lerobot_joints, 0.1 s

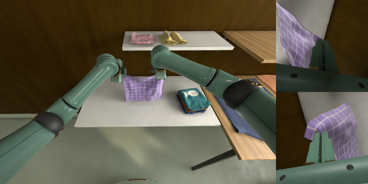R joints 74 18 -73 78 71 -105 1, 628 -127 1037, 51 -18 -84, -85 0 -52, 2. L joints 51 15 -43 88 49 -91 -24, 628 90 1034, 65 -17 -74, 75 -1 66, 2. Torso joints 408. Base. Head 0 48. Camera 123 0 1444, 67 0 -74, 0 -100 0
{"right_j1.pos": 74.2, "right_j2.pos": 18.1, "right_j3.pos": -73.0, "right_j4.pos": 77.8, "right_j5.pos": 70.5, "right_j6.pos": -105.0, "right_j7.pos": 0.9, "right_grip.pos": 2, "left_j1.pos": 51.1, "left_j2.pos": 14.9, "left_j3.pos": -42.8, "left_j4.pos": 88.1, "left_j5.pos": 49.3, "left_j6.pos": -91.0, "left_j7.pos": -23.9, "left_grip.pos": 2, "t1.pos": 408.2, "forward.pos": 0.0, "left.pos": 0.0, "turn_left.pos": 0.0, "pan.pos": 0.1, "tilt.pos": 47.9}

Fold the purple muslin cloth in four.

{"right_j1.pos": 71.6, "right_j2.pos": 18.8, "right_j3.pos": -74.4, "right_j4.pos": 79.0, "right_j5.pos": 65.7, "right_j6.pos": -101.5, "right_j7.pos": 1.5, "right_grip.pos": 0, "left_j1.pos": 48.3, "left_j2.pos": 15.7, "left_j3.pos": -44.3, "left_j4.pos": 88.3, "left_j5.pos": 44.8, "left_j6.pos": -85.7, "left_j7.pos": -24.7, "left_grip.pos": 4, "t1.pos": 408.2, "forward.pos": -0.1, "left.pos": 0.0, "turn_left.pos": 0.0, "pan.pos": 0.1, "tilt.pos": 47.9}
